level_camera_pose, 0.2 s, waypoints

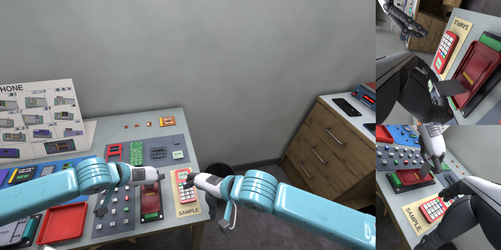R 34 547 228, -17 98 -7, -63 -6 77, 96, tips 15 -12 123, 21 106 124, 4 106 125. L -135 569 312, -10 89 45, -98 -2 -18, 18, tips 17 -23 107, 17 -67 108, 6 -45 62. Base. Camera 1455, 0 71 71, 100 0 0
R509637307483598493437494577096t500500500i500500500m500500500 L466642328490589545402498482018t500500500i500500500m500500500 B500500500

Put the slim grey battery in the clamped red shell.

L467642327489582556401498485003t500498499i501506498
